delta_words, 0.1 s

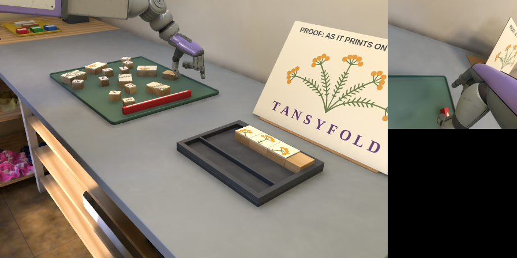R -3 374 1087, 1 100 0, 100 -1 -7, 36, tips 15 10 122, 16 86 123, 6 36 87, -9 31 78, -19 32 70. Base. Camera 443, 1 46 89, 100 -2 0

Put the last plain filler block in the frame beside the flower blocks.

R left 26 away 55 cw 8 close 1t500500500i500501500m500500500r500500500l500500500 B500500500
